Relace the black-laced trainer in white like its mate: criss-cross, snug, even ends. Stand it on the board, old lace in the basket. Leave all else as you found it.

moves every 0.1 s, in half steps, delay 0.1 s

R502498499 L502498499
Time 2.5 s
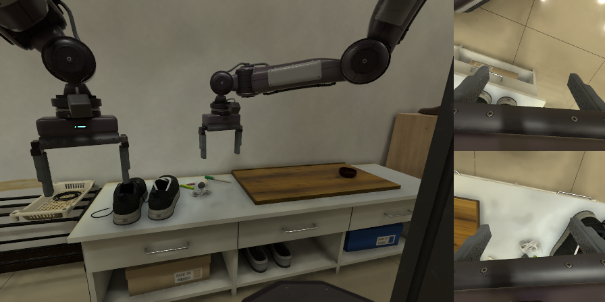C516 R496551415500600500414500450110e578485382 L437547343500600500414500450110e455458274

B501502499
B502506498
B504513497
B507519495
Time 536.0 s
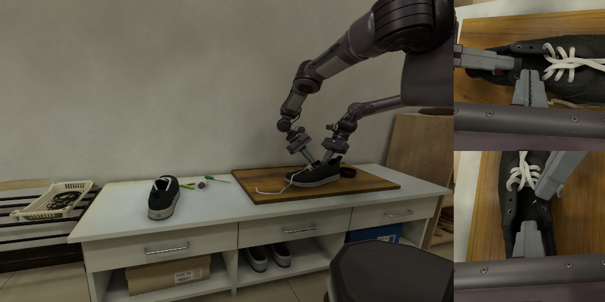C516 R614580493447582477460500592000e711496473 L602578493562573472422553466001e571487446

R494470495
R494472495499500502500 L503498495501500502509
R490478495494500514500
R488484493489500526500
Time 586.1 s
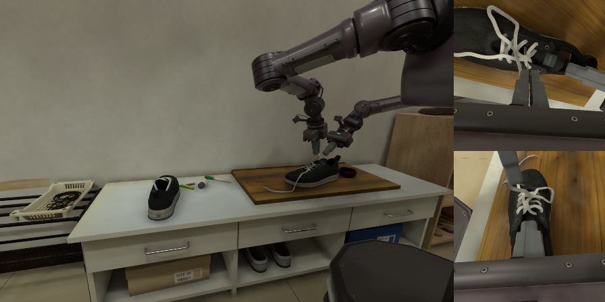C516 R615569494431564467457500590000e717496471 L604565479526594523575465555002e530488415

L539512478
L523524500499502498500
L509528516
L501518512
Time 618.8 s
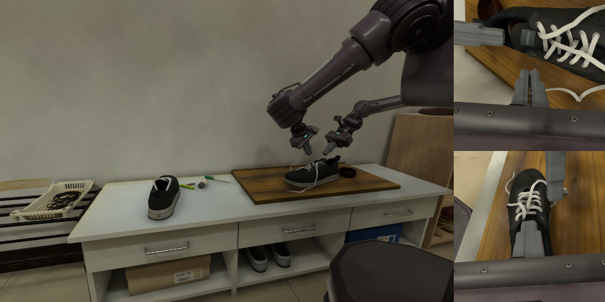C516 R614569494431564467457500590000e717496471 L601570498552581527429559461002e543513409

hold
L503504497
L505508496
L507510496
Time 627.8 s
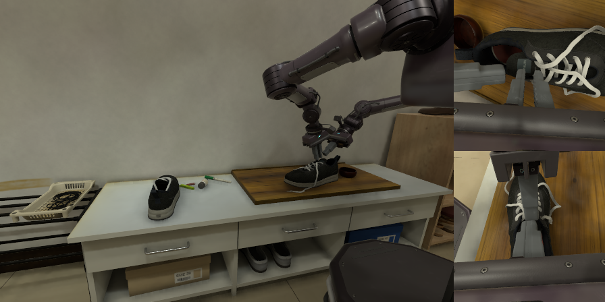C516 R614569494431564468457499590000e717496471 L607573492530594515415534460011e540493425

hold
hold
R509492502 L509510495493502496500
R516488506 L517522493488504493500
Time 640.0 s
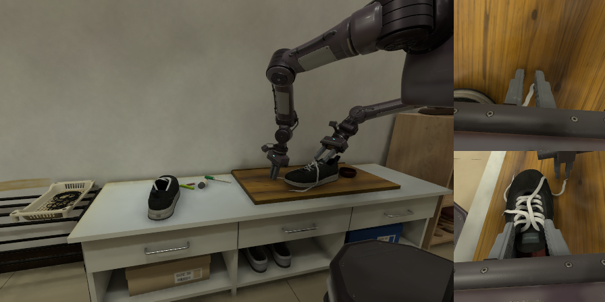C516 R608575491430564467457500590040e711500471 L555600492486599509466486593014e544482434

hold
hold
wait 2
L502498501
hold
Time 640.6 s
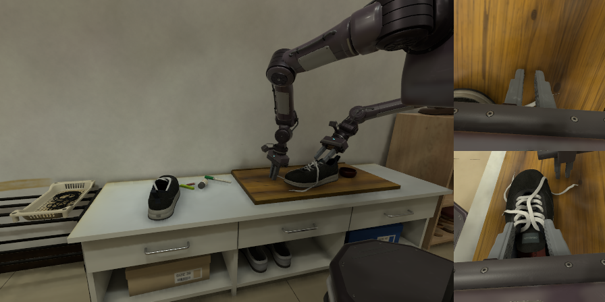C516 R608575491430564467457500590040e711500471 L555600492486599509466486593014e544482434

hold
hold
L499458498e490470501
L499416498
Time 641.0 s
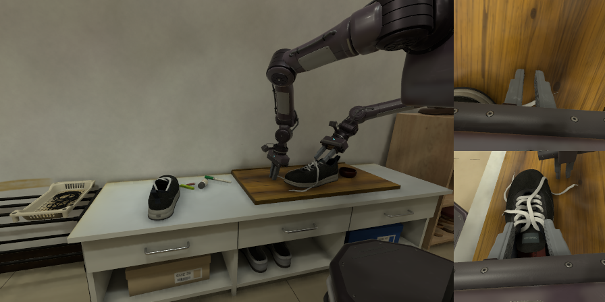C516 R608575491430563466457500590040e711500471 L556597492486599509466486593014e543479434

L501402496
L505412488498500499500
L515428473494504500500
L526446455490510501500
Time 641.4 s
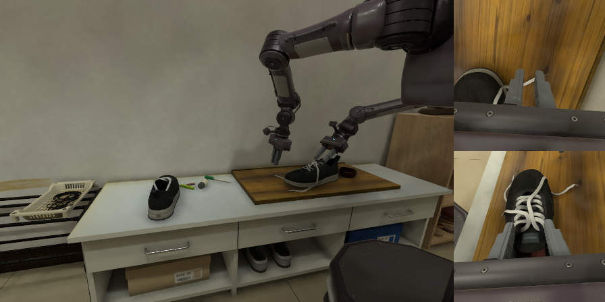C516 R608575491430564467457500590040e711500471 L557578489486599508467488594014e537468430

L535464435485514500500e492472494
L541480421484514501500
L543502421485512500500
L541522426492508500500
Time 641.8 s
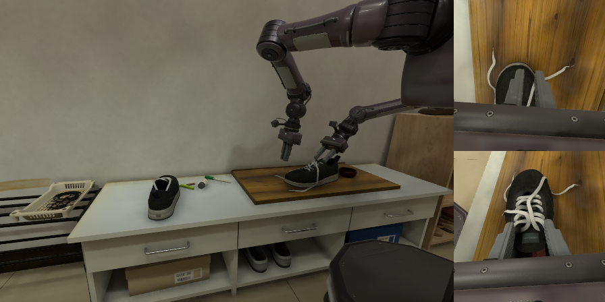C516 R608575491430564467457500590040e711500471 L566573474486599499477498597014e535464428

L540544432496504499500
L537552441
L523536464
hold
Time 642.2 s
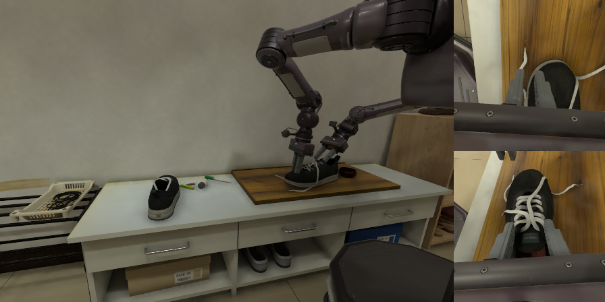C516 R608575491430564467457500590040e711500471 L573582462486599497478500598014e535470427

hold
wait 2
L486524496500496494500
L474550491503494489500e483518476
L469560486504494486500
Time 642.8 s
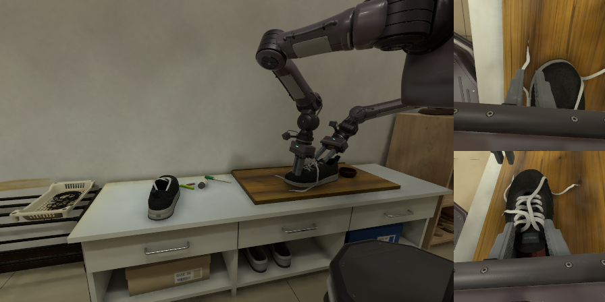C516 R608575491430563467457500590040e711500471 L571586461490599497476500597014e533472425

L471556488504494484500
L479548492503494489500
L486536496502496493500e491532478
L495528497
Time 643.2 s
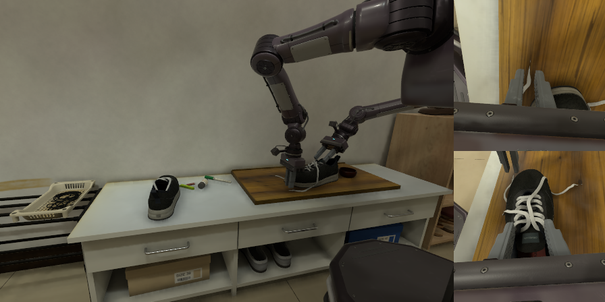C516 R608575491430564467457500590040e711500471 L566598459499600499472500596014e529478419

L499520498
L501510502
hold
hold
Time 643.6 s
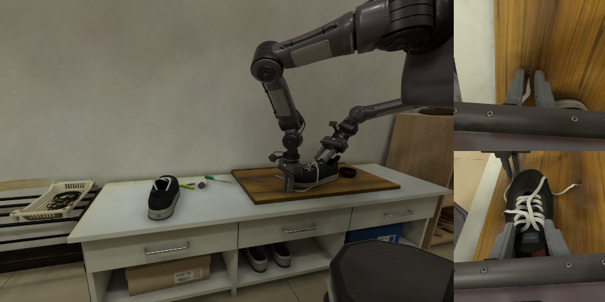C516 R608575491430564467457500590040e711500471 L565601459500600500472500596014e530480418

L502502499500500500486
hold
hold
hold
L501502496500500500500
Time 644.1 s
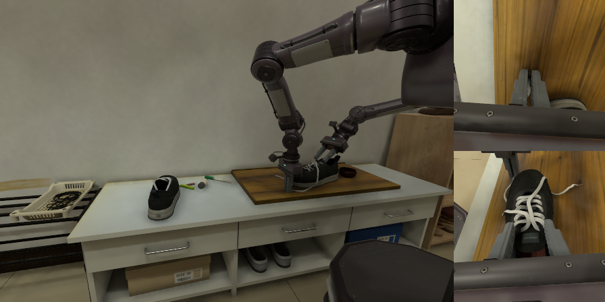C516 R608575491430564467457500590040e711500471 L565601459500600500472500596001e530480418

hold
hold
L501472498
L501444498
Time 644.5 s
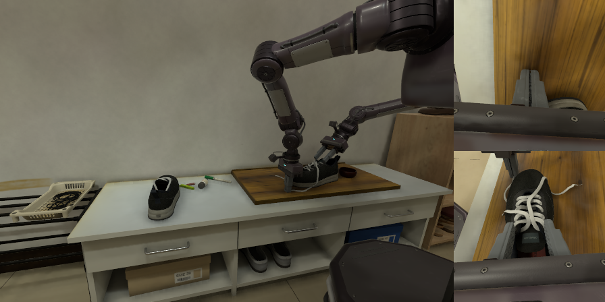C516 R608575491430564467457500590040e711500471 L565601459500600500472500596001e529479418

L500430500
L499430496501498502500
L496426495504496505500
L493422492505492509500e487460483
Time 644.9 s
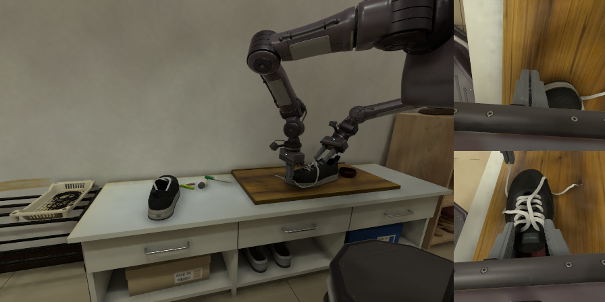C516 R608575491430564467457500590040e711500471 L565586459499600501471499596001e524472413

L488418487506488515500
L485416484509486518500
L486416481509486518500
L487416483509486518500
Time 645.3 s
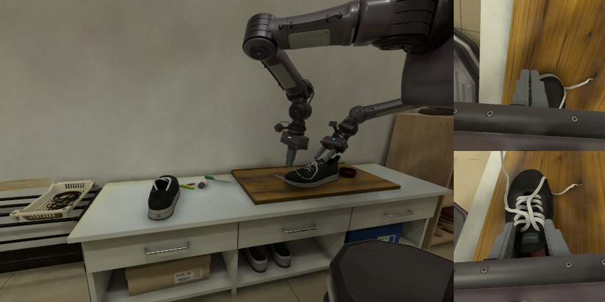C516 R608575491430564467457500590040e711500471 L562567456488599507463489592001e521464407

L485416484509486518500e501456496
Re496502499 L485416484509486516500e504438501
L484430482508488514500e506440498
L482450480505492509500e503452489
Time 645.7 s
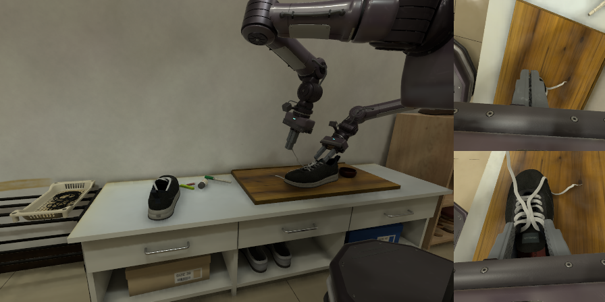C516 R608575491431564467457500590040e711500471 L559549452475596513456477587001e521452405

L480468481501496504500e500466479
L481480485
L489492491
L496498495
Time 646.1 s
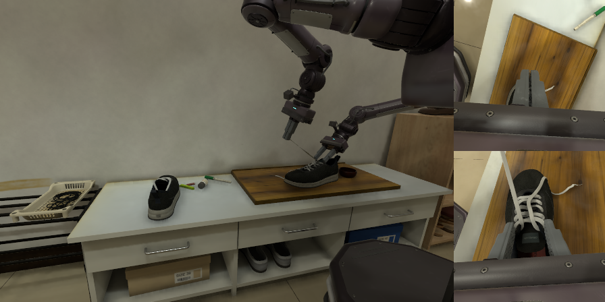C516 R608575491430564467457500590040e711500471 L555543449472595514454474585001e520448400

L499498496499500502500
hold
hold
L503536503495506497500
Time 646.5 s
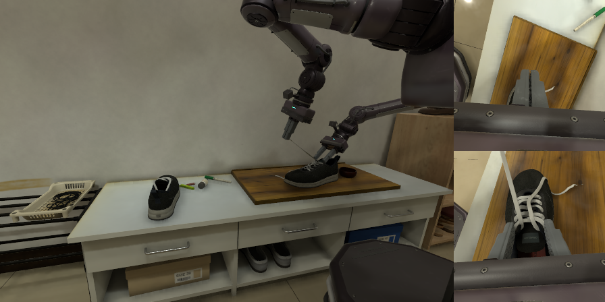C516 R608575491430563467457500590040e711500470 L555543449471595514454474585001e520448400

L508574506490512493500
L511586509486514489500
R502504501 L514584511486514489500
R502492501 L515586510488516489500e507548529
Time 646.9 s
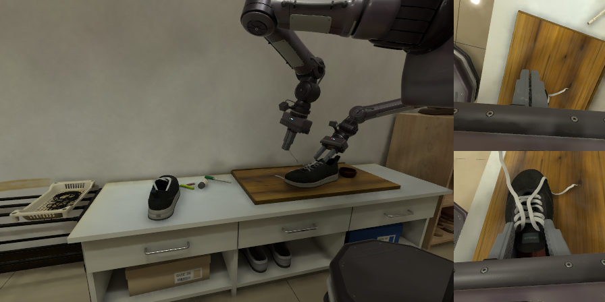C516 R608575491430564467457500590040e711500471 L556558450478597508460484590001e522455407

R507478502 L515584508491516490500e505558524
R524468510 L512584507491514490500e509556522
R541470517 L512582507489512491500e512550528
R531478512 L509576508491510492500e517540530
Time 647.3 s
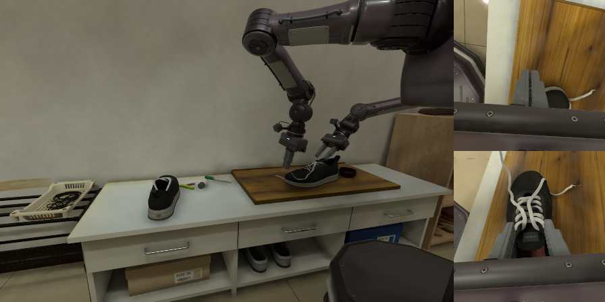C516 R612571493431564468457500591040e716498471 L559578452486599501470495595001e524467412

L501572504494508493500e518536526
R501500498 L494568500e512540513
L487560500499502498500e506544498
L485548498
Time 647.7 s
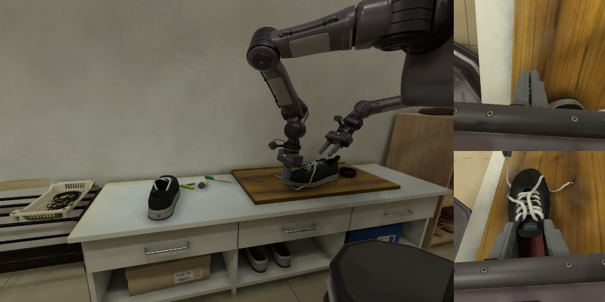C516 R614569494431564468457500590040e717497471 L558594453490599497475500597001e527476415

L484536496502500499513
L491520498
hold
hold
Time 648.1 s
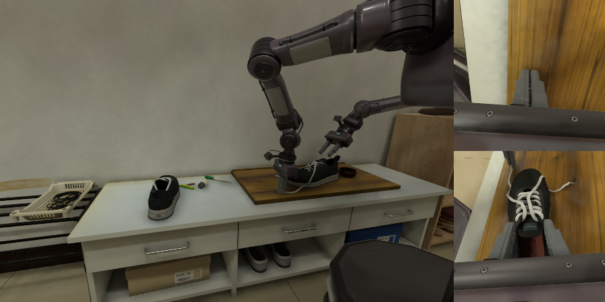C516 R614569494431564467457500590040e717497471 L556601453490599497475500597001e527479415

L500498500
hold
hold
hold
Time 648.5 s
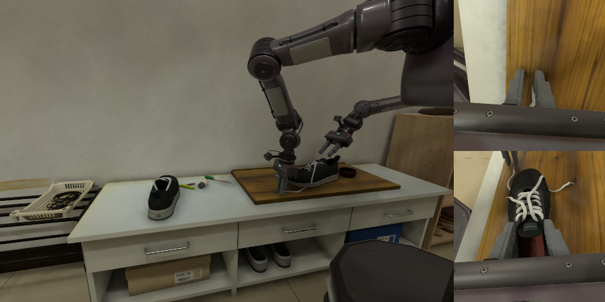C516 R614569494431564467457500590040e717497471 L556600453490599498475500597014e527479415

hold
R513470502500500500503 L502456499500500500506
R526440505500500500507 L501414498500500500512
R533428505 L501400496
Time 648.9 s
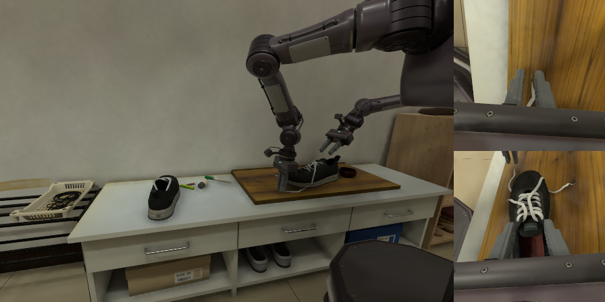C516 R617563495431564468457500590040e721494471 L556591453490600498475500597014e524474412

R531430506500500500510 L499404490499500502518e483452478
R529432506 L496410480
R527436507 L494418464500500500506
R518462503 L492428446
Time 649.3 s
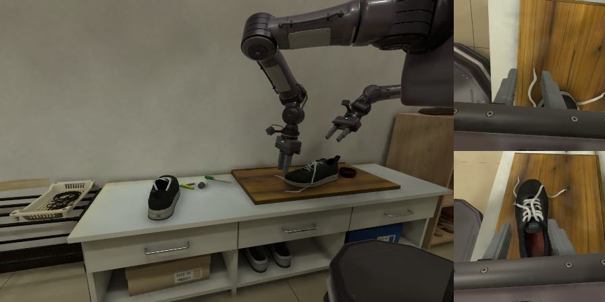C516 R623548496431565468458500591050e728488471 L555572449490599498475499597038e520465403

R506486500 L491436434500500500506
L487440427498500501500
L486442423498500501506
L490448430
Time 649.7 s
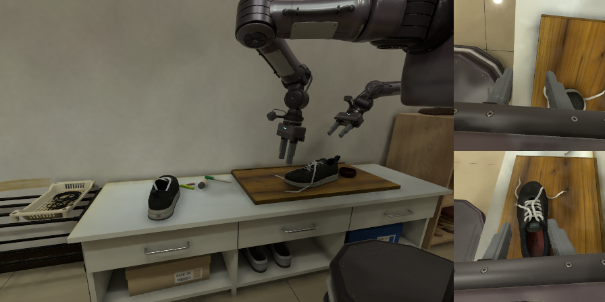C516 R624547496431564467457500590050e729487471 L552558433490599498475499597050e515463383

L490454438
L492464450
L497480474
L500494494
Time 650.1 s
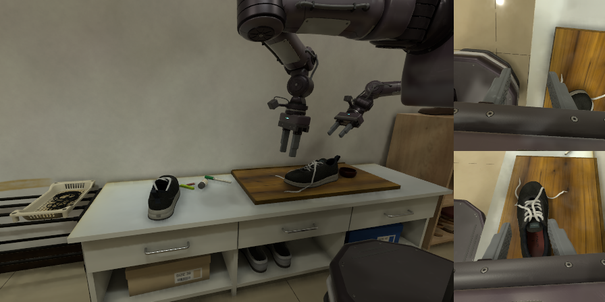C516 R624546496431564467457500590050e729487471 L550550423490599498475499597050e516464368

L502500499
hold
R501498498
hold
